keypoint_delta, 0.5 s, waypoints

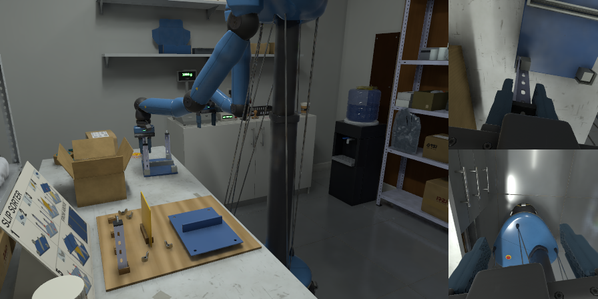R -107 385 1843, 0 100 0, 79 0 61, 94. L -387 438 1479, 0 100 0, 96 0 29, 28. Base. Camera 573, 0 28 96, 100 0 0

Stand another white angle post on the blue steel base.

R500500500 L500506500514501504486501496 B500500500
